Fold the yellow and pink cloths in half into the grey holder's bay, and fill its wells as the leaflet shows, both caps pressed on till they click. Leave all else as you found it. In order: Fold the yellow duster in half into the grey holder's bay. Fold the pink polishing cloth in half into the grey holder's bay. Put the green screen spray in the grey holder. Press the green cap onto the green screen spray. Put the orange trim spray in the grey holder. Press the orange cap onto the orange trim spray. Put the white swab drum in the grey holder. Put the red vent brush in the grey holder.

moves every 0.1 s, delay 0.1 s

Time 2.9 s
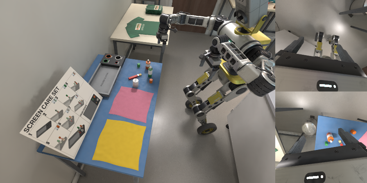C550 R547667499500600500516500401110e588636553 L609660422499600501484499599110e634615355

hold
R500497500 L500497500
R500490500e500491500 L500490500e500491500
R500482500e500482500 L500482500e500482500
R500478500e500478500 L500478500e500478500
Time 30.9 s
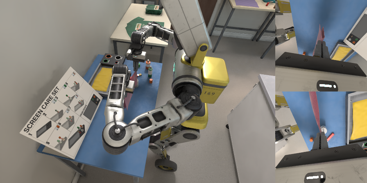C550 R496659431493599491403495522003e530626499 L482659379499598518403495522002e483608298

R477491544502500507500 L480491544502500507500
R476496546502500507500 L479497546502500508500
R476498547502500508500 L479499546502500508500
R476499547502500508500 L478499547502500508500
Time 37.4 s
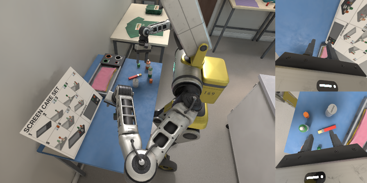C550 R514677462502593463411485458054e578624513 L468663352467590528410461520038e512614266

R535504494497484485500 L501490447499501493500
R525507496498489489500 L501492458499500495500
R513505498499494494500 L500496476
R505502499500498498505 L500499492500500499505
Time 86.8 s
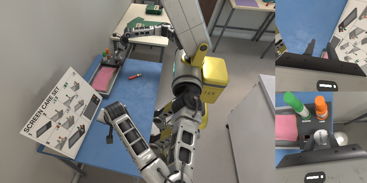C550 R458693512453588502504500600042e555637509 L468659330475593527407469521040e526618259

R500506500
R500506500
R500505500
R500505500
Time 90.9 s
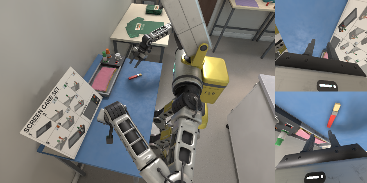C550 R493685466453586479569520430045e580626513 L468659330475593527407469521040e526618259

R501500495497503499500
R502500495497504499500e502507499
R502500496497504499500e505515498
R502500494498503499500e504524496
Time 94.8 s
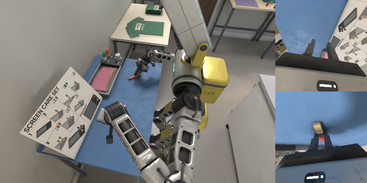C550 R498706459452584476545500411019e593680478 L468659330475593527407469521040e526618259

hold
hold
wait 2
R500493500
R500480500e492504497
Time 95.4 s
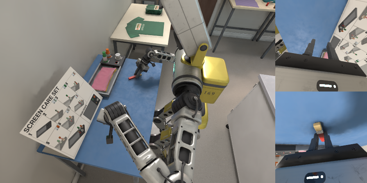C550 R498706459452584476545500411019e593680478 L468659330475593527407469521040e526618259

R500467500e485506497
R499458500
R496459504505495502500
R490469510514486506500
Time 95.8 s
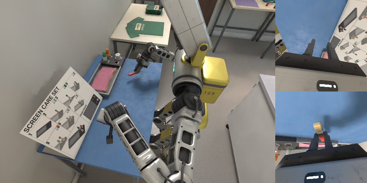C550 R497691459451584476545501411019e585680481 L468659330475593527407469521040e526618259

R485481514520479508500
R482492517523476509500
R480498518525475511500
R480499518525475511500
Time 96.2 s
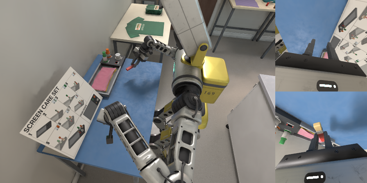C550 R491684466447584486569533435019e580673490 L468659330475593527407469521040e526618259

R481499517525475511500
R480499517525474511500
R480499517526474510500
R481498517527475509500
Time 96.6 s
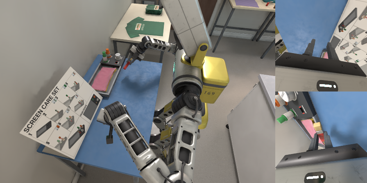C550 R481683475436577496577564491019e581666497 L468659330475593527407469521040e526618259

R481498517528476508500
R481499518529478505500
R481499518531479503500
R482499518531480503500
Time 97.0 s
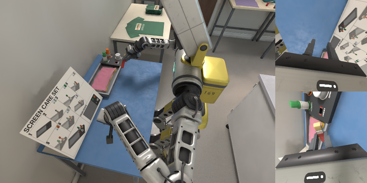C550 R473683481430572504567563539019e577659502 L468659330475593527407469521040e526618259

R482499518531480503500
R481498518532480503500
R481498517532480503500
R481498516531480503500
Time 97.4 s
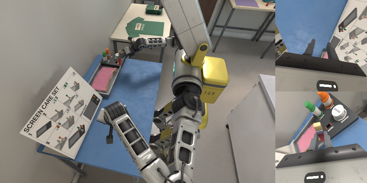C550 R465682489424564515545535582019e574656504 L468659330475593527407469521040e526618259

R484500514527482502500
R489503511521487502500
R493504506513492502500
R497503502
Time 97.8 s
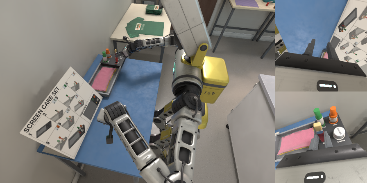C550 R458683495419555518523502597019e572654505 L468659330475593527407469521040e526618259

R499501501501499500500
hold
hold
hold
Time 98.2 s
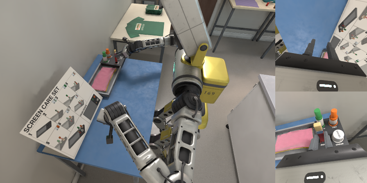C550 R458683495418555518521500598019e572654505 L468659330475593527407469521040e526618259

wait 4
R499501500
R499503500e498499500
R499505499e499500500
R500505499
R500505500
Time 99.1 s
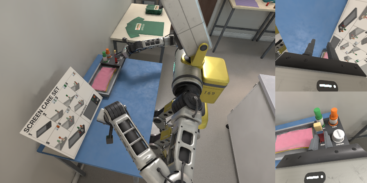C550 R457685495418555518521500598019e572654505 L468659330475593527407469521040e526618259

R500505500
R500505500
R500505500
R500505500
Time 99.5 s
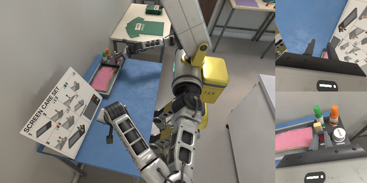C550 R457687495418555518521500598019e572656504 L468659330475593527407469521040e526618259

R500505500
R500505500
R500505500
R500505500
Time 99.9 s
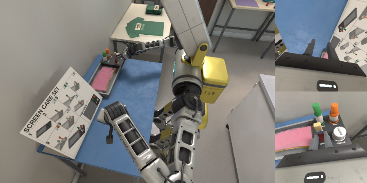C550 R457689495418555518521500598019e572657503 L468659330475593527407469521040e526618259

R500505500
R500505500
R500505500
R500504500
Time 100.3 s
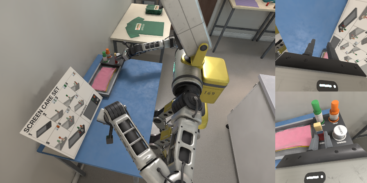C550 R457692495418555518521500598019e572658503 L468659330475593527407469521040e526618259

hold
hold
hold
R500500500500500500517
hold
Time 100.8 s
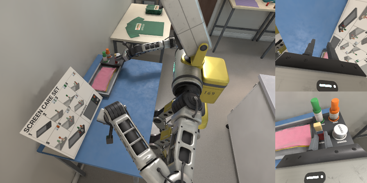C550 R457693495418555518521500598019e572658503 L468659330475593527407469521040e526618259

hold
R500499500
R505496499
R512492497
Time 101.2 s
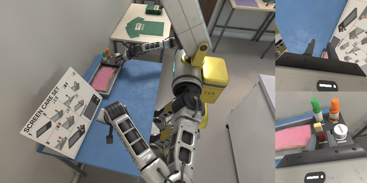C550 R458692495418555518521500598036e573657503 L468659330475593527407469521040e526618259

R518488496
R522484495500500500511
R526475495e519468513
R529468495500500500514e519456515
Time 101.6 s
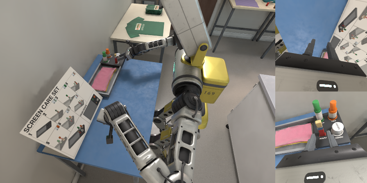C550 R466686493418554518521500598047e581648507 L468659330475593527407469521040e526618259

R526468495e516450514
R522471495
R520472495500500500508
R520473494e499416501
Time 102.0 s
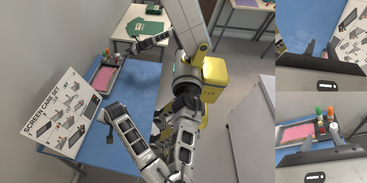C550 R477672491418554518521500598070e586621512 L468659330475593527407469521040e526618260

R519475494
R512484499
hold
hold
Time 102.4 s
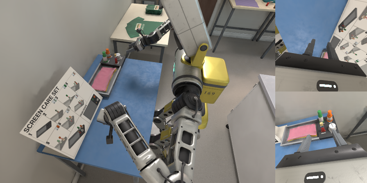C550 R484663489418554518521500598070e586602510 L468659330475593527407469521040e526618259

hold
hold
R500500500
hold
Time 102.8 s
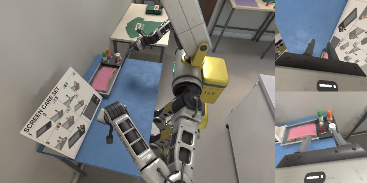C550 R484664489418554518521500598070e586602510 L468659330475593527407469521040e526618259

hold
hold
hold
hold
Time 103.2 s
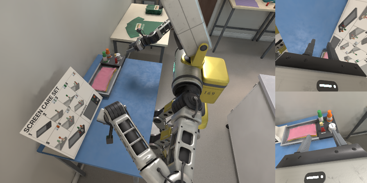C550 R484664489418554518521500598070e586602510 L468659330475593527407469521040e526618259

hold
hold
hold
hold
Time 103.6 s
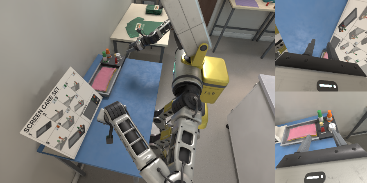C550 R484664489418554518521500598070e586602510 L468659330475593527407469521040e526618259

done
